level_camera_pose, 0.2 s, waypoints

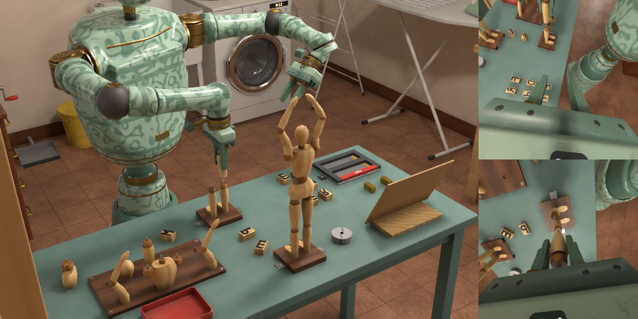R -88 860 1569, 0 100 1, -49 -1 87, 30. L 125 772 1813, -57 71 -40, -54 3 84, 41. Base. Camera 1049, -2 48 88, 100 4 0
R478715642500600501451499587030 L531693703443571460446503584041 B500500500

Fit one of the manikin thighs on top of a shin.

R478717642500600501451499587016
